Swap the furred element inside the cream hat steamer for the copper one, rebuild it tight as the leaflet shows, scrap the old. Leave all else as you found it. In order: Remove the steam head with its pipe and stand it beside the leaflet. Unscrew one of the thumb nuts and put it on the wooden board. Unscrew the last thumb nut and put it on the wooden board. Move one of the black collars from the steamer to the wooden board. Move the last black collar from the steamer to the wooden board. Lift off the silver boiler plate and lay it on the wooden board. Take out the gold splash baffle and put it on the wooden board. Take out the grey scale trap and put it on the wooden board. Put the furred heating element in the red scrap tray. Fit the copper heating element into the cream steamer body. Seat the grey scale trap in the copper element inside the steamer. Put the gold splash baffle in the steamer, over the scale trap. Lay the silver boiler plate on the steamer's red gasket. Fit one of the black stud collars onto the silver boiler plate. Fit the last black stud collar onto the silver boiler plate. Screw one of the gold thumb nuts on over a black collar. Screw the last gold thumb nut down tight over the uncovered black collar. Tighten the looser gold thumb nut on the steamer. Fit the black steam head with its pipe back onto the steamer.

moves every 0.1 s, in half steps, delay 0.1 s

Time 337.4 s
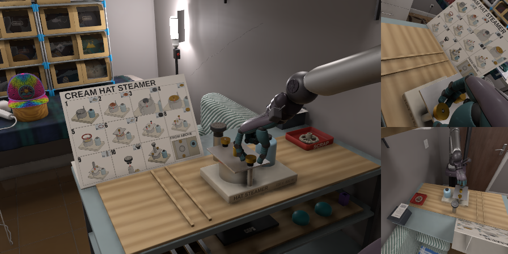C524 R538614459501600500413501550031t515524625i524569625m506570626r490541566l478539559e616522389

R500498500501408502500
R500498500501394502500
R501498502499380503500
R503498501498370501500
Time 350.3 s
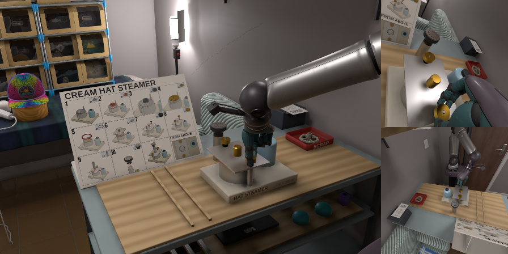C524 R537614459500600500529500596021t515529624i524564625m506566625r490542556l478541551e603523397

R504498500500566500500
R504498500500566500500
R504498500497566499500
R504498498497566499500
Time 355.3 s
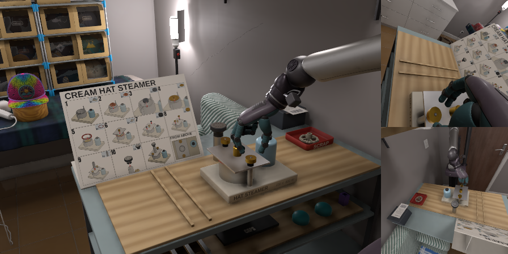C524 R537608459501600500401501510035t515522624i524571625m507571625r490540566l479539560e612522394

R502500499498424501500
R503502501498424501500
R503502501500424500500
R503508501500434500500
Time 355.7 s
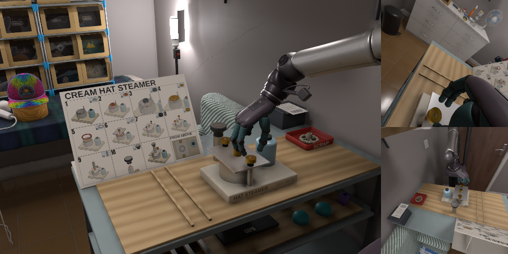C524 R537608459500600500406500465035t515522624i524571625m507571625r490540566l479539560e607524404

R502516499500448500500
R504528498500468500500
R503534497
R502528499
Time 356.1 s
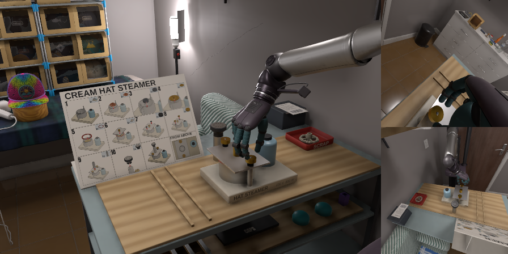C524 R537610459500600500423500436035t515522624i524571625m507571625r490540566l479539560e603527412

R502516499
hold
hold
hold
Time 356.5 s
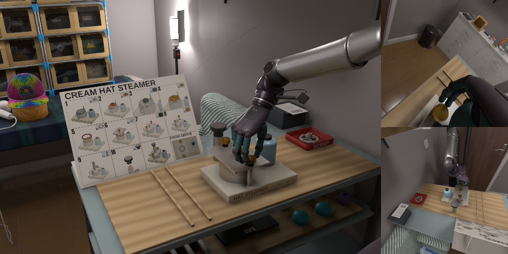C524 R537614459500600500424500435035t515522624i524571625m507571625r490540566l479539560e602528414

R504500498t500505500i500495500m500495500
hold
Rt500505500m500495500
R504498498t500504500i500495500m500495500
Rt500504500i500495500m500495500
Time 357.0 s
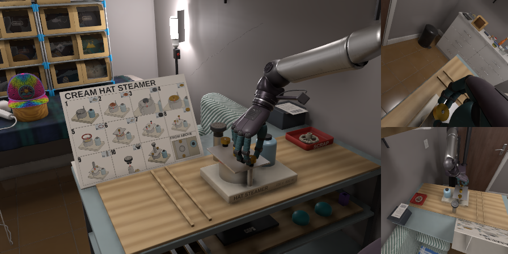C524 R537614459500600500424500435026t515526624i524567625m507567625r490540566l479539560e602528414

Rt500501500i500499500m500499500
Rt501509498i499497499m500496498r500500499l500500499
Rt502518494i499493497m499492496r500500497l500500497
Rt503523492i498489496m499489495l501500497
R504498498500506500500r500500497
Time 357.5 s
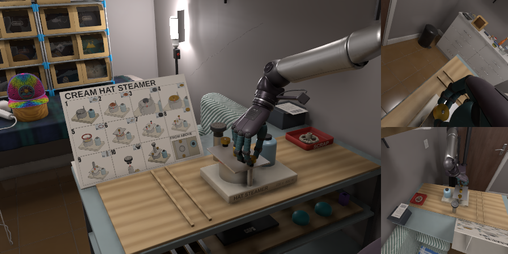C524 R538614459500600500424500435022t515528624i524565625m506565625r490540564l479539558e602528413

R504498498500538500500t503522493i498488497m500488496r500500497l501501497
R504498498500576500500
R504498498500604500500r500500497
R502498499500614500500t507522493i498490497m499488495r500500497l500500498
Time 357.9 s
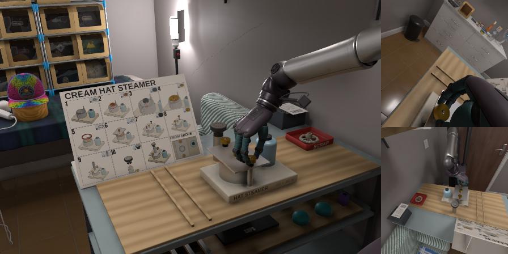C524 R538614459500600500410500457021t511529624i524564625m507565626r490540561l479540555e604526410

R503498501500618500500
R503498501501612502500t510522493m499487495r500501497l500500498
R503498501503586501500
R503498501500466500500t512522493m499486494l500501499
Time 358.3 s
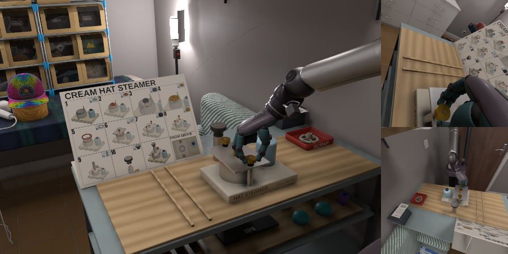C524 R537614458500600499402501522020t511529624i524563625m507566626r490541558l479540552e611522395

hold
R502500506t509521493m498484493r500501499l500501499
hold
Rt502521493m499487495l500501499
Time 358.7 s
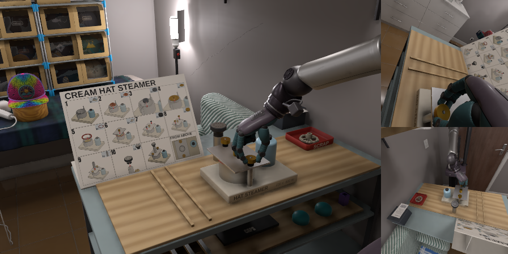C524 R537614459501600499400501502020t518529624i523563625m506565625r490542557l478541551e610523398

R503498501500510500500t501521493r499501499
R503498501500534500500
R503498501500554500500
R503500501500566500500
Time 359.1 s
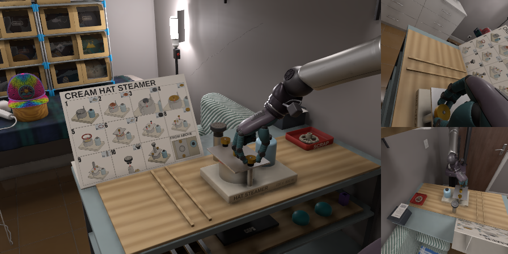C524 R537614459501600499401501511020t516530624i523563625m505566625r490542556l478542551e610523397

R503500503502570499500
R504500505502572499500
R504500505503564501500
R504500505501548502500t509521493m500484493r500501500
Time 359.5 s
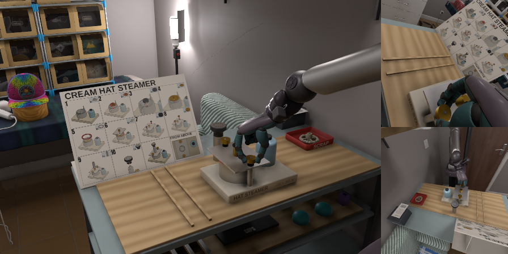C524 R537614458501600498413502549020t511530624i524562625m506567626r490542556l478542551e614522391

R504498505501534502500
R504498505500526500500
R503500501500498500500t512521493
hold
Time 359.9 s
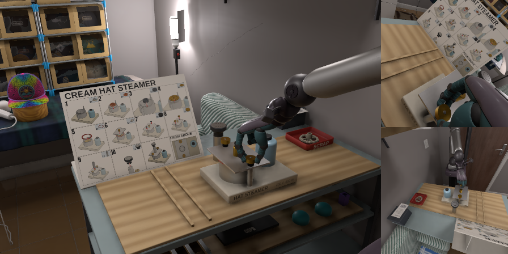C524 R537614458500600498424501565020t509530623i524562625m507567626r490543556l478542551e616522388

hold
Rt513522493
hold
Rt511519495i498494498m499486495
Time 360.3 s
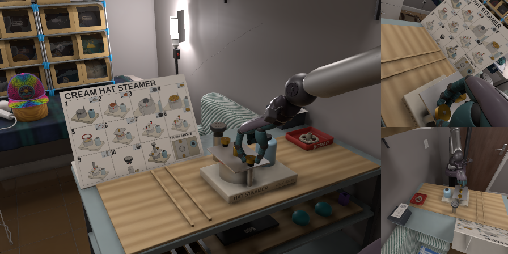C524 R537614458500600499420501560020t511530624i524562625m507567626r490543556l478542551e616522389

Rt504508498i499497499m499494498
Rt499500500i500501500m500501500
Rt499497500i500503500m501503500
Rt500496500i500505500m501505500
Rt502494500i499507500m500505499r500498503l500499503
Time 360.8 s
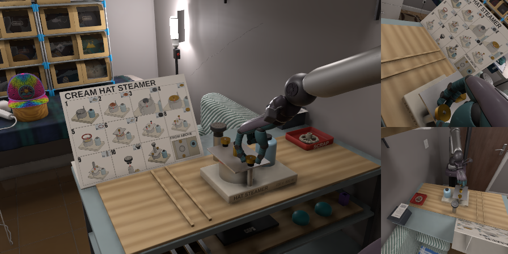C524 R537614458500600498420501560025t510527624i525565625m507569626r490543556l478542551e615522389

Rt503495500i499508500m499503499r500499503
Rt504497501i499505501m499500500r500498506l501498506
R502496499t503499500i500501500l500499504
R502482499500494500500i500499500l500500503
